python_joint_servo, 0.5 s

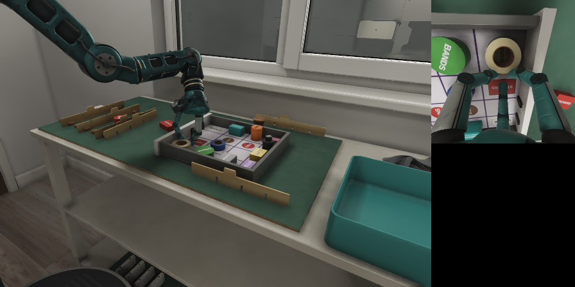R joints 20 33 60 -38 -104 -89, 471 -206 42, -10 10 -99, 50 87 3, 21, tips 0 -19 153, 16 9 153, -16 9 153. Torso joints 685. Base. Camera -162 -692 407, 77 47 -43, 53 -85 1
arm.servo_j([0.357, 0.581, 1.045, -0.655, -1.823, -1.560])
arm.gripper.move(0.021)
arm.move_thumb(0.000, -0.019, 0.153)
arm.move_index(0.016, 0.009, 0.153)
arm.move_middle(-0.016, 0.009, 0.153)
torso.move(0.685)
base.move(0.000, 0.000, 0.000)

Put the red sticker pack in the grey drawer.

arm.servo_j([0.350, 0.618, 1.110, -0.672, -1.907, -1.620])
arm.move_index(0.016, 0.010, 0.153)
arm.move_middle(-0.016, 0.010, 0.153)
